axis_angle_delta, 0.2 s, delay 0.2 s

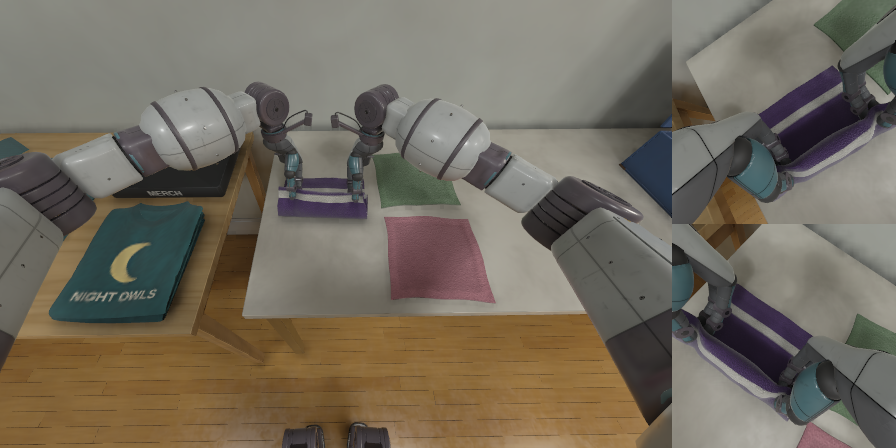R 693 -58 70, -68 4 -74, 74 7 -67, 6, tips 24 46 152, 30 73 154, 6 72 152. L 703 128 72, -66 -3 -75, -75 7 66, 6, tips 22 -44 153, 30 -70 153, 6 -71 153. Base. Head 0 54. Camera 193 0 623, 58 0 -81, 0 -100 0

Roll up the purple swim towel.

right position: 2.5 0.0 -1.8; rotation: 0.00 1.00 0.00 4.2; gripper: 0.0; thumb: 0.0 2.0 -0.7; index: -0.1 -1.3 -0.5; middle: 0.0 -0.3 -0.1
left position: 2.5 0.0 -1.7; rotation: -0.04 1.00 0.05 4.4; gripper: 0.0; thumb: 0.2 -2.1 -0.8; index: 0.0 1.1 -0.4; middle: 0.0 0.4 -0.1
base: 0.0 0.0 0.0
head: 0.0 0.1
